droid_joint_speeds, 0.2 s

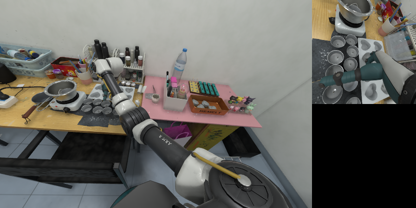R joints 73 -3 52 8 -93 -14, 706 -177 61, -27 -3 -96, 91 33 -27, 96, tips 95 -23 82, 20 42 63, 4 137 116, -14 115 119, -21 37 55. Torso joints 172. Base. Head -38 36. Camera 169 -56 543, 49 -50 -72, -60 -79 13

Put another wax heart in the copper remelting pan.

[-0.06, 0.00, -0.14, -0.02, 0.16, -0.03, 0.00, 0.000, 0.000, 0.000, 0.000, 0.000, 0.000, 0.000, 0.000, 0.000, 0.000, 0.000, 0.000, 0.000, 0.000, 0.000, 0.000, 0.000, 0.000, 0.00, 0.00, 0.00]
